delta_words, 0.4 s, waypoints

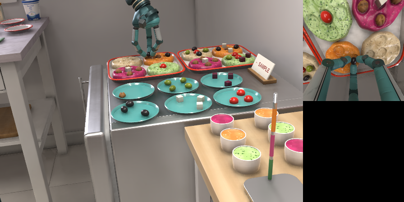R -37 342 1201, 0 100 0, -81 0 59, 15, tips 0 -16 152, 14 8 153, -13 7 152. Base. Camera 1235, -3 41 91, 100 8 0

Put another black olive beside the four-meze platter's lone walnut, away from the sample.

R down 5 tipaway 0 close 15t500504499i496496498m503498498 B500500500
